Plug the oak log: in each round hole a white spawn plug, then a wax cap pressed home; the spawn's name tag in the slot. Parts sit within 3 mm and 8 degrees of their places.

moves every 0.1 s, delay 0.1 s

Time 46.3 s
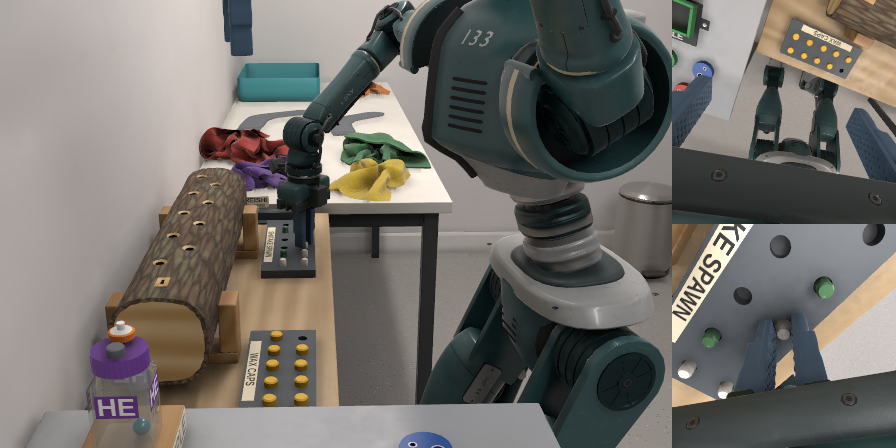C520 R484641604500600500556500583012e531540642 L474527456501600499481501598110e535483413

hold
R500502500500500500495
hold
R500500500
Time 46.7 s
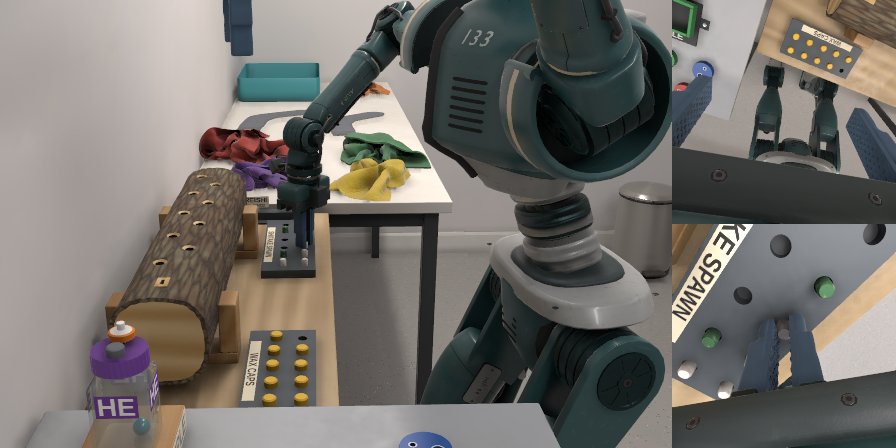C520 R484641604500600500556500583011e531540642 L474527456501600499481501598110e535483413

R501491500
R499479498
R493467490
R487461481
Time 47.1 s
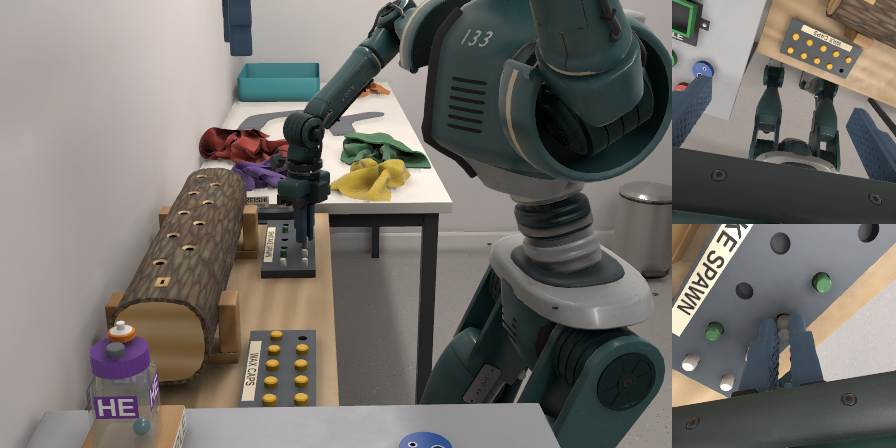C520 R484637604500600500556500583011e532538642 L474527456501600499481501598110e535483413

R481462474
R478466470
R476470466
R475472465
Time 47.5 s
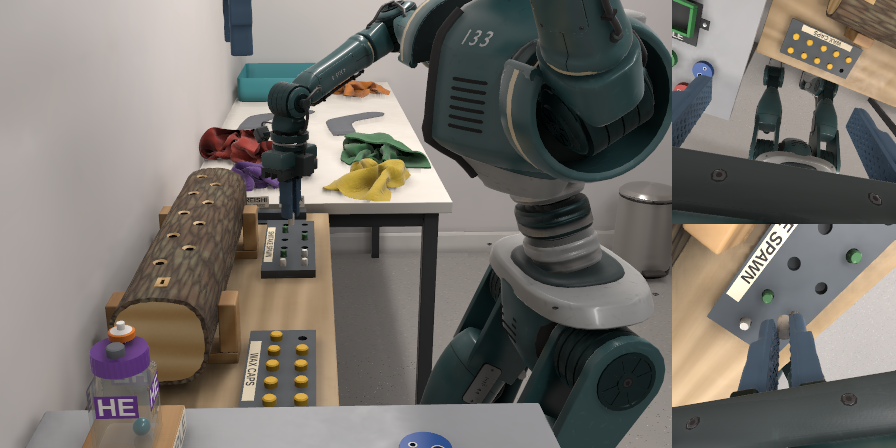C520 R477621594500600500556500583011e529541641 L474527456501600499481501598110e535483413

R473475464e463524486
R473477462e459520482
R472479461e458520478
R472481461e458518474
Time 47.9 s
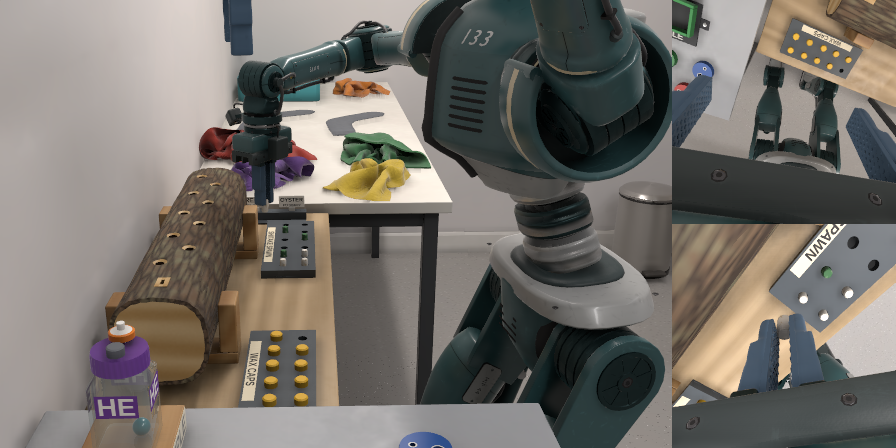C520 R466610579500600500556500583011e514550636 L474527456501600499481501598110e535483413

R472484461
R471485460
R471488459
R472490460
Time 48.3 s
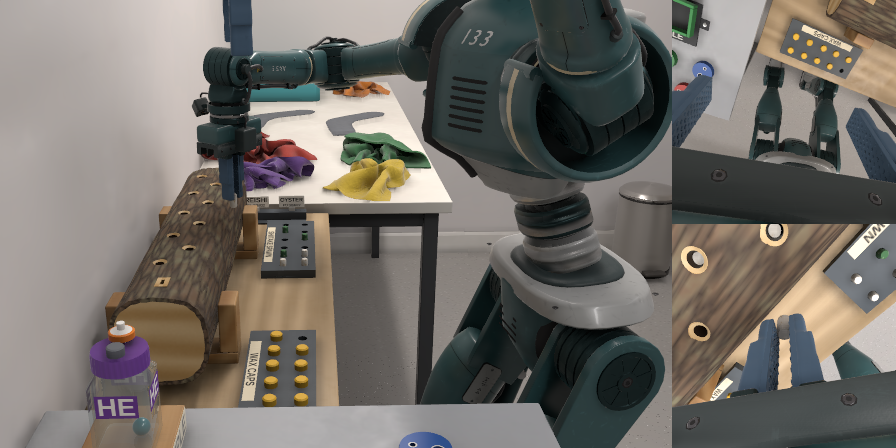C520 R454603562500600500556500583011e496557623 L474527456501600499481501598110e535483413

R478494469
R485496480
R492499490
hold
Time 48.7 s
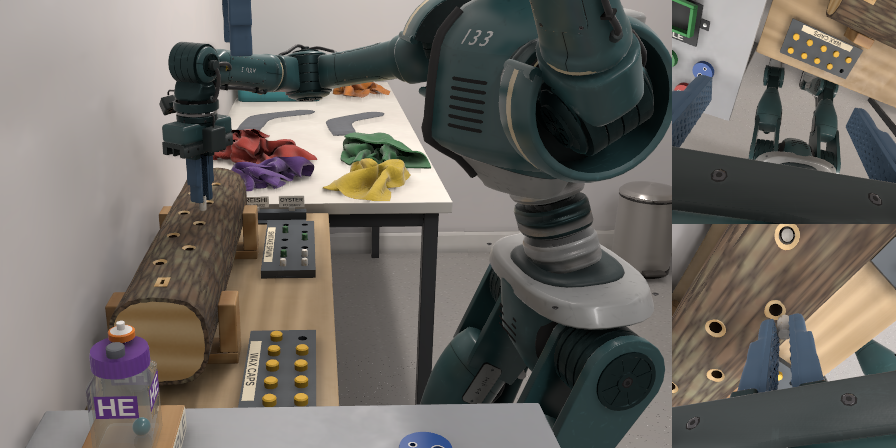C520 R444600549500600501556499583011e485559610 L474527456501600499481501598110e535483413

R500500500
hold
R500501500
R500509500
R500517501
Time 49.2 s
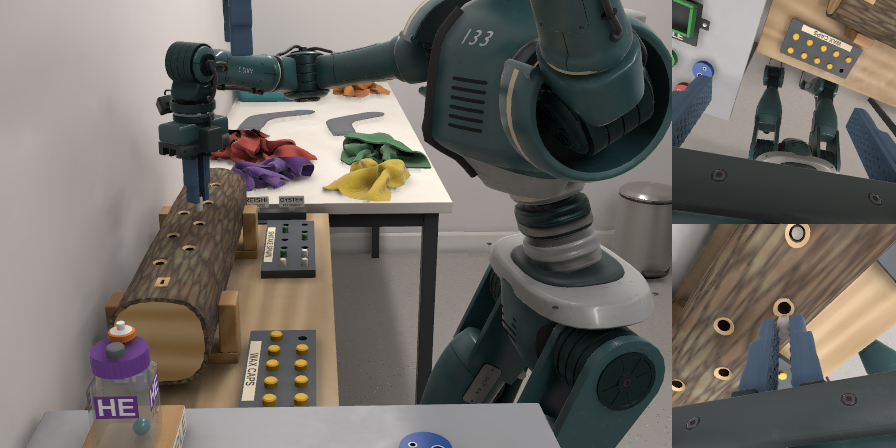C520 R444600548500600500556500583011e485559609 L474527456501600499481501598110e535483413

R499519501
R499517501
R500513500
R500507500500500500510
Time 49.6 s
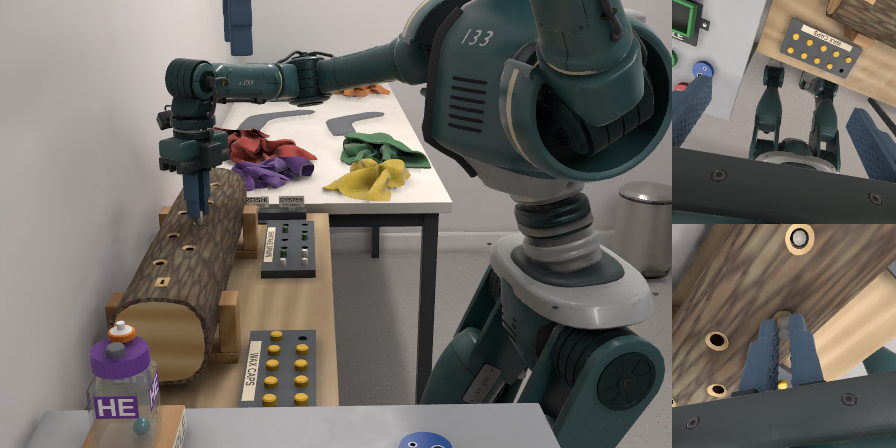C520 R444607548500600500556500583011e486561609 L474527456501600499481501598110e535483413

R500503500499500500507
hold
hold
hold
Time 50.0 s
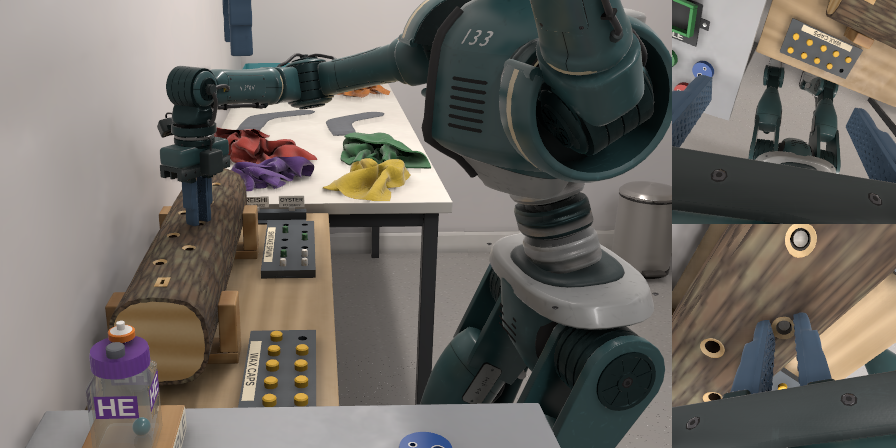C520 R444609548500600499556500583018e486562610 L474527456501600499481501598110e535483413

hold
R500490500
R503482502500500500505
R514485515
R528497531
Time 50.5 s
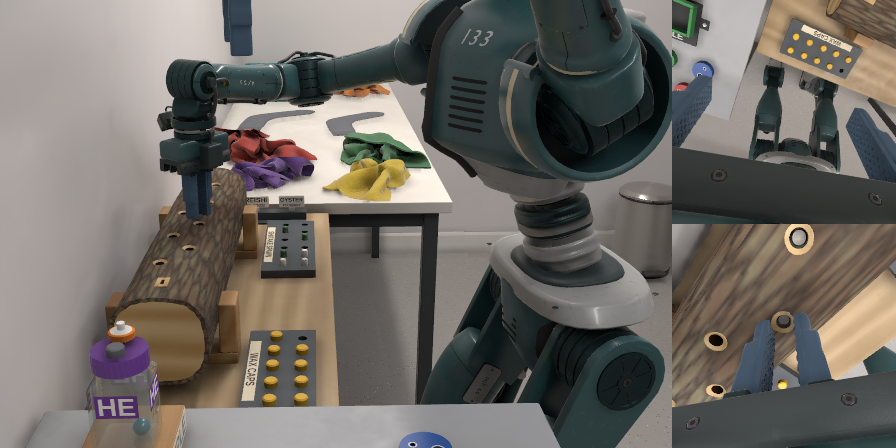C520 R444605548500600499556500583021e486561610 L474527456501600499481501598110e535483413

R535506539
R535510539
R534514537
R534518537
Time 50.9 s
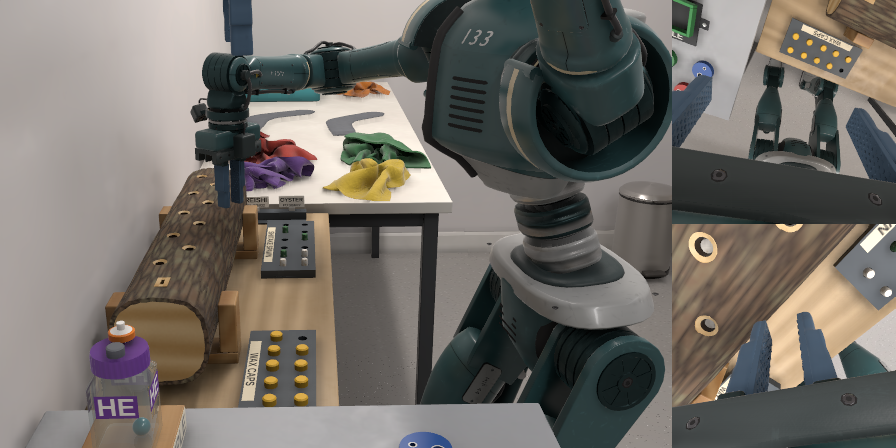C520 R457606563500600499556501583023e499557625 L474527456501600499481501598110e535483413

R533521536
R532524535
R530527534
R529530532
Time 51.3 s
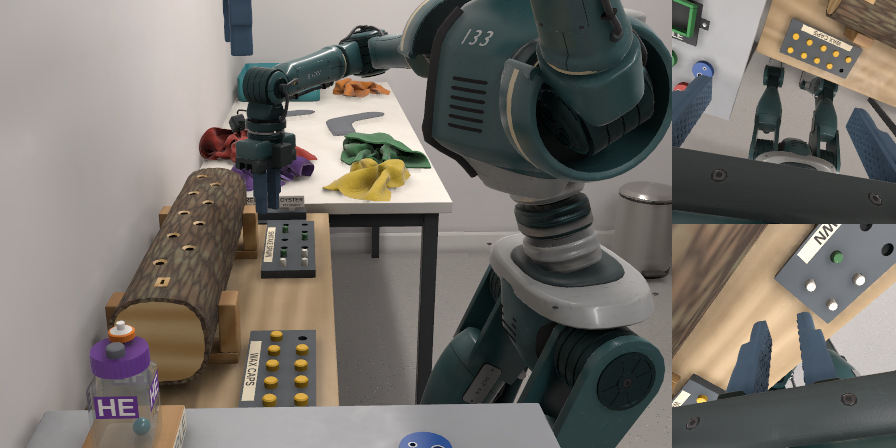C520 R471615578500600499556501583023e517550637 L474527456501600499481501598110e535483413

R527534529501500500500
R524536526
R516531518
R509522511
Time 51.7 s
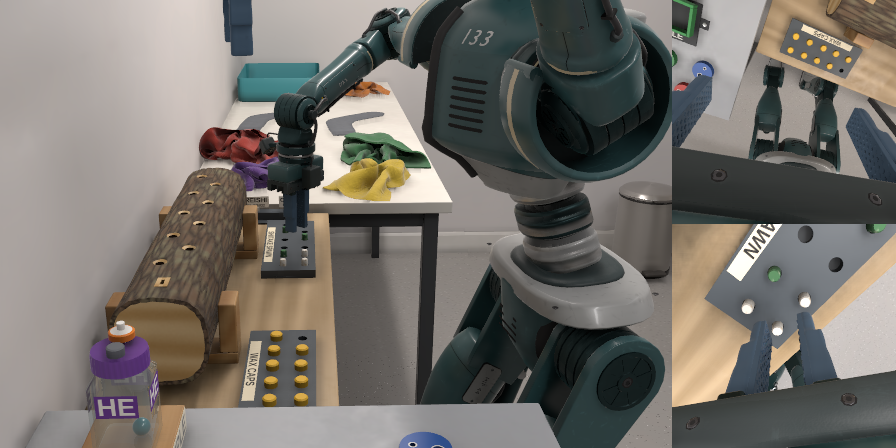C520 R482628591500600500556500583023e528542641 L474527456501600499481501598110e535483413

R503511504
R501504501
hold
hold
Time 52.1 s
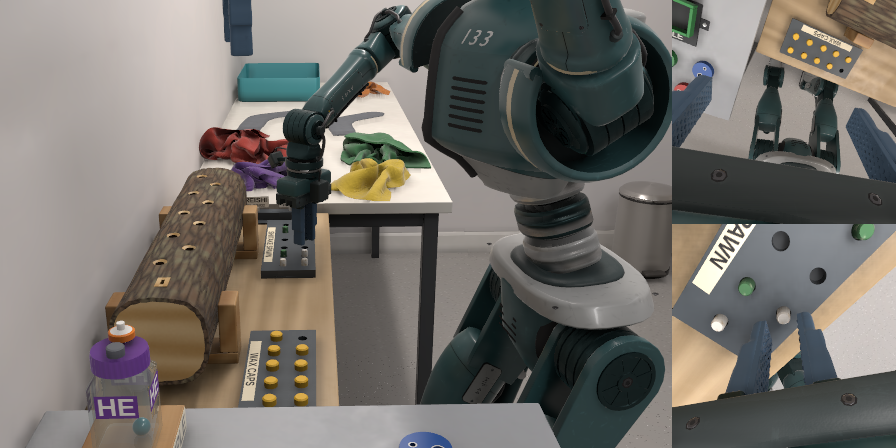C520 R485634593500600500556500583023e529542641 L474527456501600499481501598110e535483413

R500509500
R500517500
R500516500
R499509500500500500485
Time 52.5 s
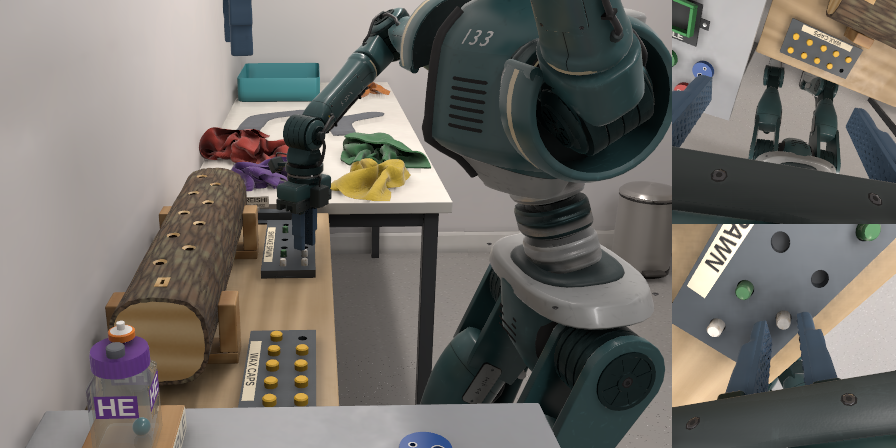C520 R485638593500600500556500583023e528544641 L474527456501600499481501598110e535483413

R499504500
R500503500
hold
hold
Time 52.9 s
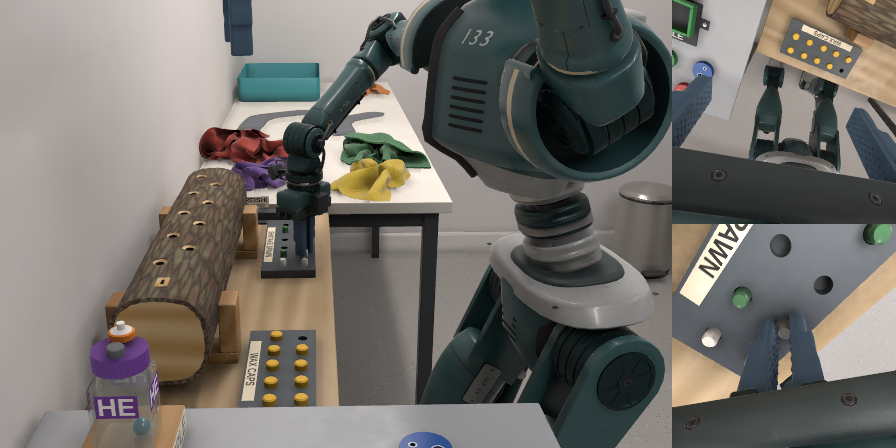C520 R485640593500600500556500583011e527545641 L474527456501600499481501598110e535483413

R500502500499500500495
hold
R501500500
R501491500
R499479498
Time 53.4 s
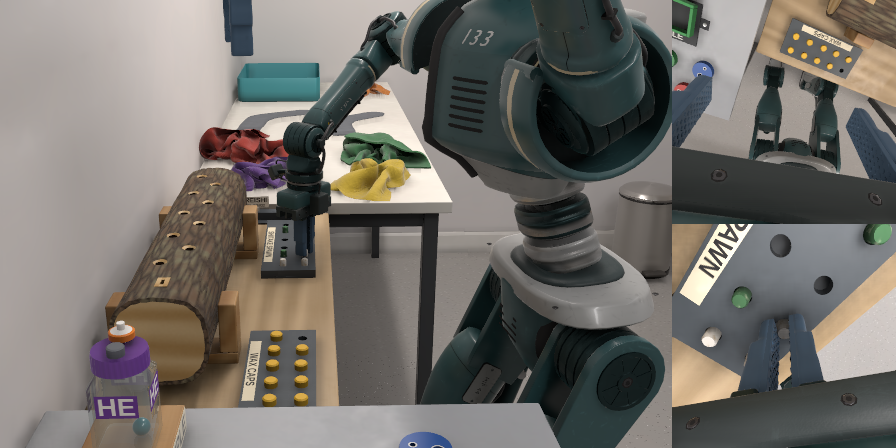C520 R485640593500600500556500583010e527545641 L474527456501600499481501598110e535483413

R491466490
R484458480
R478458472
R473463468
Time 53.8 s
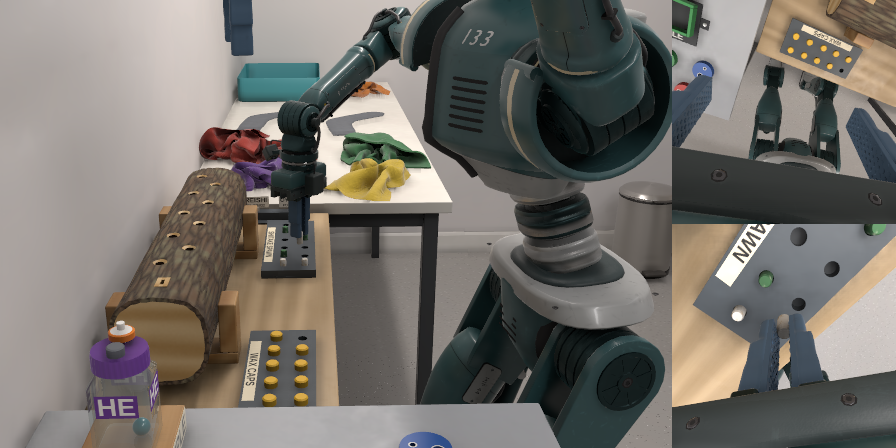C520 R481628589500600499556501583010e527543641 L474527456501600499481501598110e535483413

R470468465
R469471463e458522480
R468473461e455520475
R467475460e454518470
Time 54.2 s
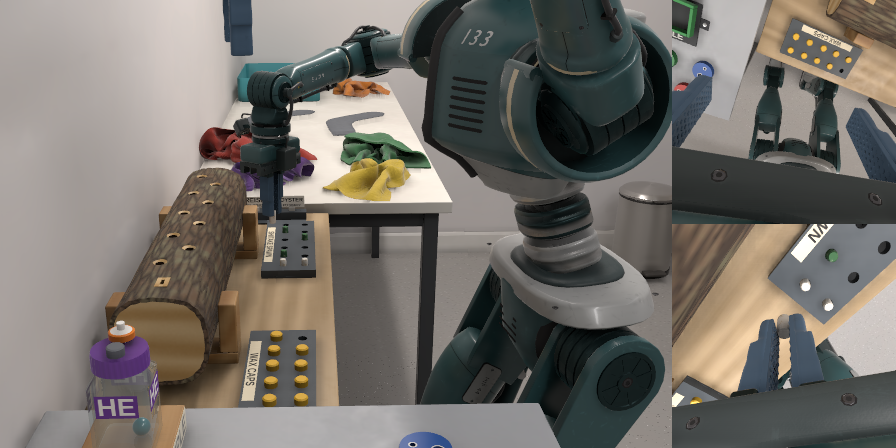C520 R469614575500600499556500583011e514552635 L474527456501600499481501598110e535483413

R467479459
R466482459
R466484458
R465487458
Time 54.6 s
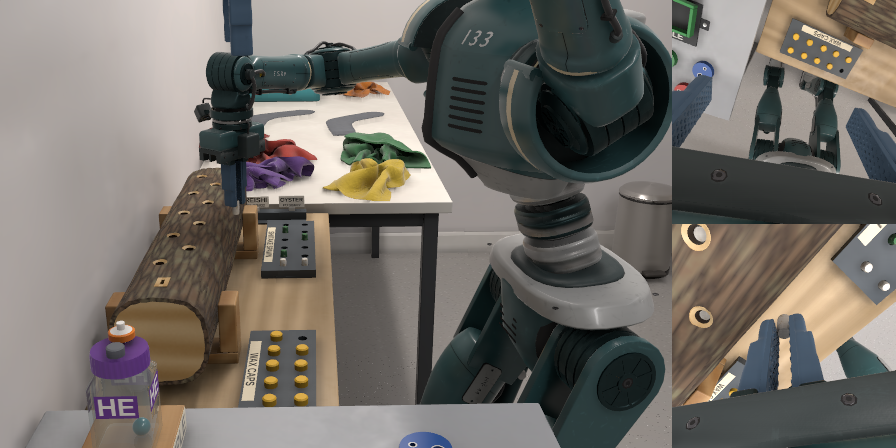C520 R455604558500600500556500583011e495559621 L474527456501600499481501598110e535483413

R464490457
R466493459
R473497467
R482500479
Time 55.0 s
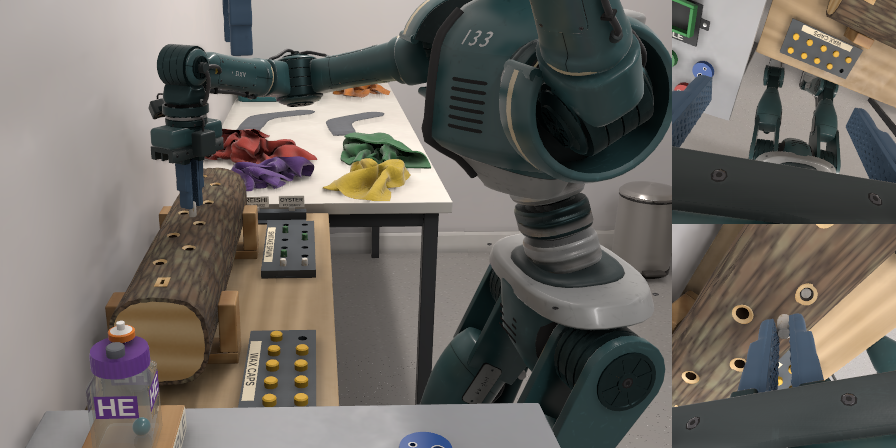C520 R441600540500600500556500583011e480560602 L474527456501600499481501598110e535483413

R491501490
hold
hold
hold
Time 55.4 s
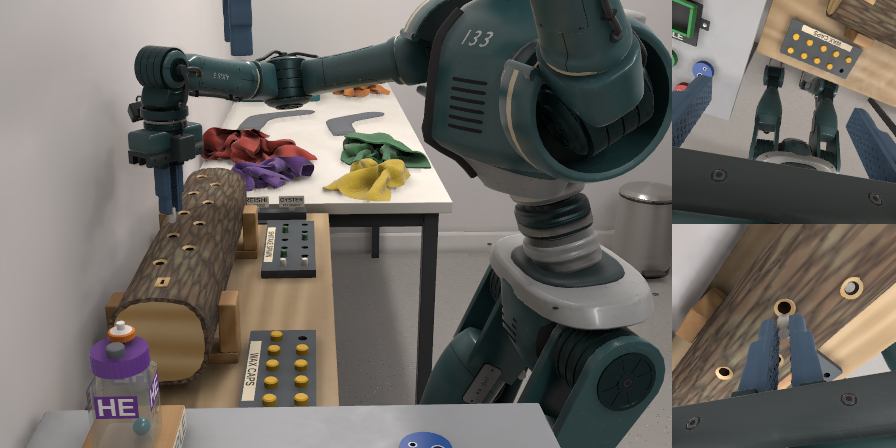C520 R436600534500600500556500583011e477559595 L474527456501600499481501598110e535483413

R499509500
R499516499
R500520499
R500517500
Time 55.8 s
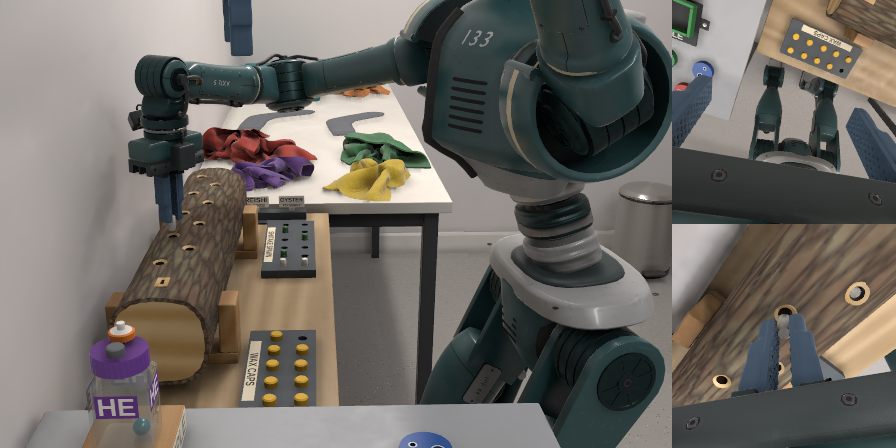C520 R435604534500600500556501583011e477561595 L474527456501600499481501598110e535483413

R500513501
R500507500500500500510
R500503500500500500507
hold
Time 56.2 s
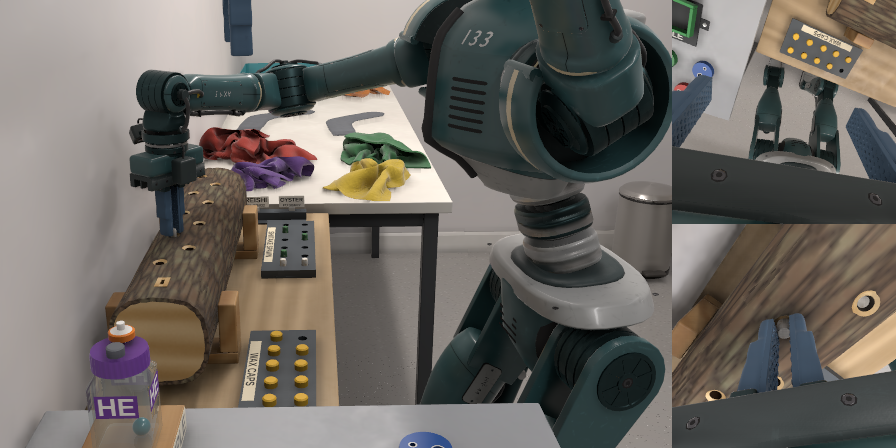C520 R436609534500600500556500583016e478563595 L474527456501600499481501598110e535483413

hold
hold
hold
R500491500
R503482503500500500505
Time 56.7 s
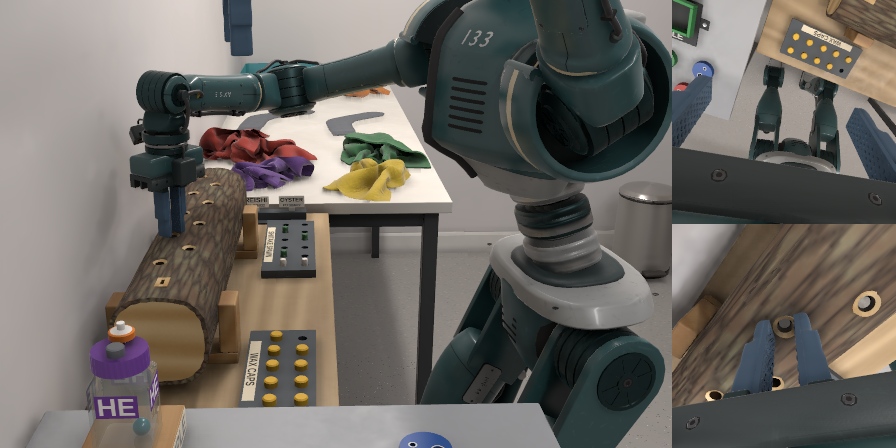C520 R436608534500600500556500583018e478563595 L474527456501600499481501598110e535483413

R515484517
R528493534
R535501543
R535505544
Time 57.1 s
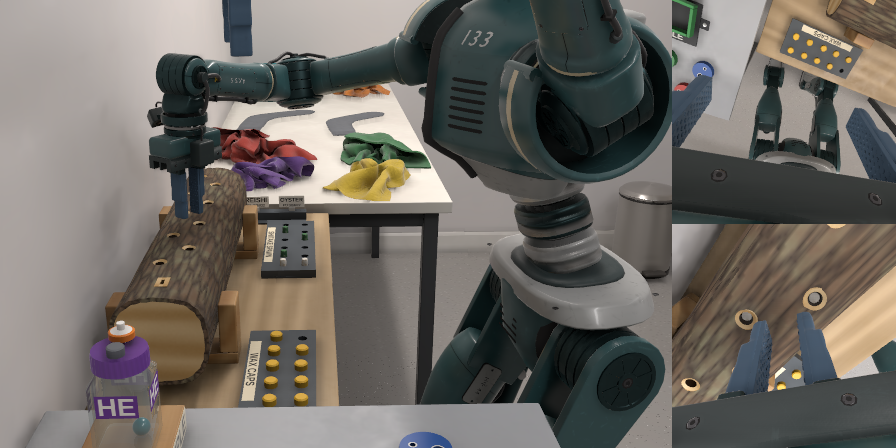C520 R443603543499600500556501583023e481561603 L474527456501600499481501598110e535483413

R535511542
R535515541
R534519541
R532523540
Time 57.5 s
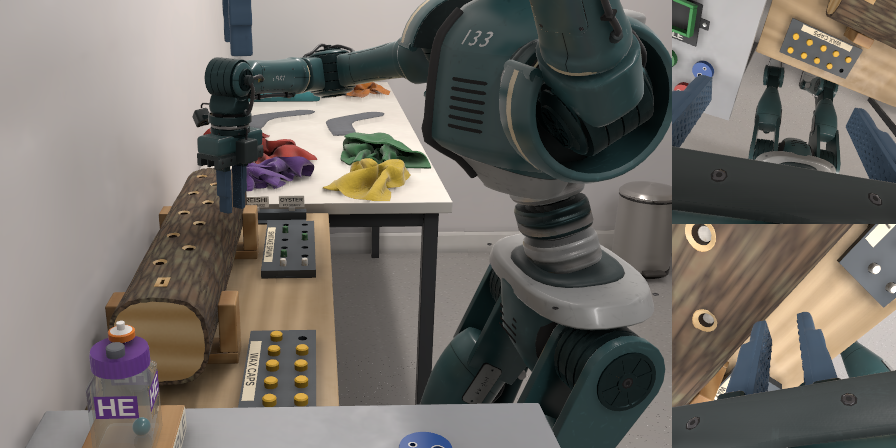C520 R458608561499600499556501583023e496559622 L474527456501600499481501598110e535483413

R530529537
R528533534
R525539529
R520542524
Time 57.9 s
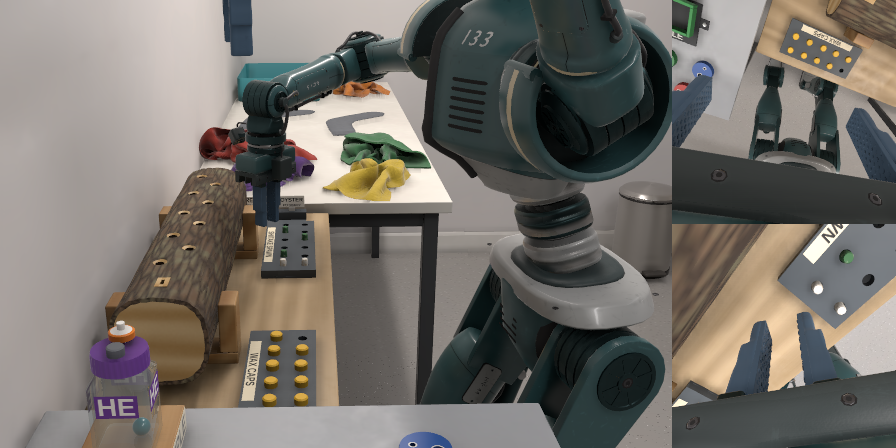C520 R470620576500600499556501583023e513554635 L474527456501600499481501598110e535483413

R512536515
R505526508
R502514503
hold
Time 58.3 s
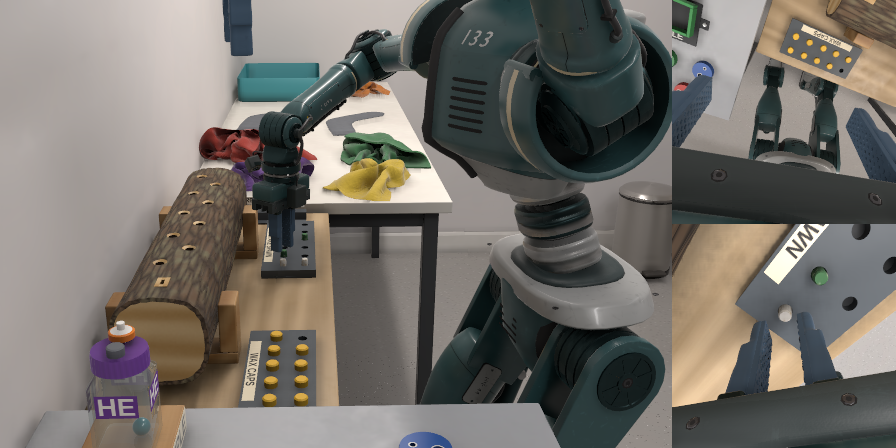C520 R475634582500600500556500583023e519553637 L474527456501600499481501598110e535483413

hold
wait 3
R499500499
hold
hold
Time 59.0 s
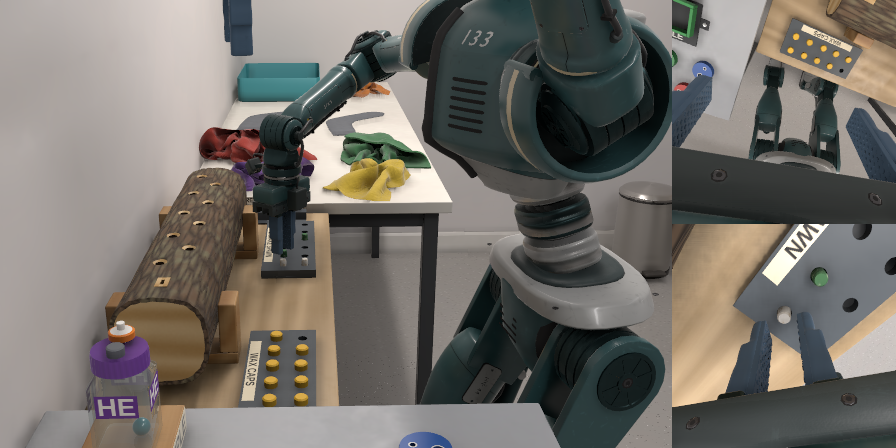C520 R475635582500600500556501583023e519553637 L474527456501600499481501598110e535483413

hold
R499509500
R499517500
R500516500
R500509500500500500485
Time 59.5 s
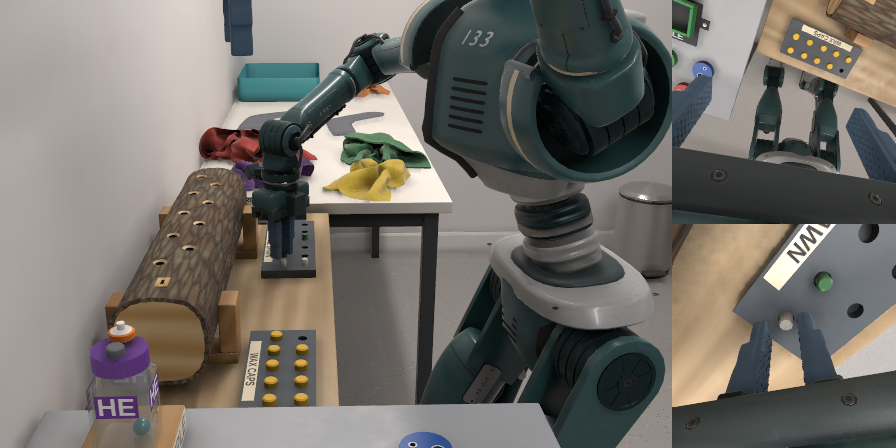C520 R475638582500600500556500583023e518555637 L474527456501600499481501598110e535483413

R500504500
R500503499
hold
hold
